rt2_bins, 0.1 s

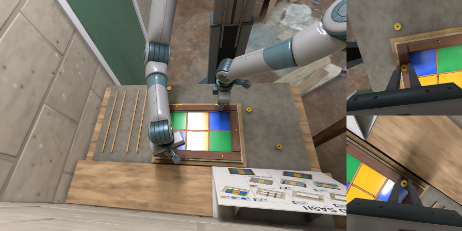R 673 -292 76, 0 0 -100, 43 -90 0, 23. L 426 -73 75, 0 0 -100, 100 -1 0, 23. Base. Camera 880 -162 881, -44 -15 -89, -8 99 -13

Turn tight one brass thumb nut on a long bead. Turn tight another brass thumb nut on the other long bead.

0 128 128 128 128 128 128 254 128 128 128 128 128 128 254 128 128 128
